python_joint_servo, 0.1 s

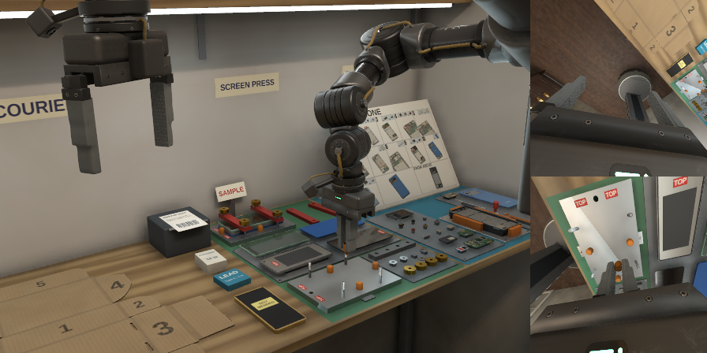R joints 85 24 -113 110 -68 -12 -66, 442 -175 933, 0 0 -100, 87 -50 0, 13. L joints 137 38 -133 99 -75 33 141, 517 367 1258, 0 0 -100, 0 -100 0, 110. Torso joints 864. Base. Camera 133 802 1391, 43 -85 -29, -90 -44 -3
right.servo_j([1.491, 0.421, -1.977, 1.916, -1.181, -0.210, -1.150])
right.gripper.move(0.013)
left.servo_j([2.396, 0.669, -2.323, 1.726, -1.307, 0.582, 2.464])
left.gripper.move(0.110)
torso.move(0.864)
base.move(0.000, 0.000, 0.000)

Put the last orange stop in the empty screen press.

right.servo_j([1.474, 0.270, -1.947, 1.761, -1.193, -0.166, -1.142])
right.gripper.move(0.003)
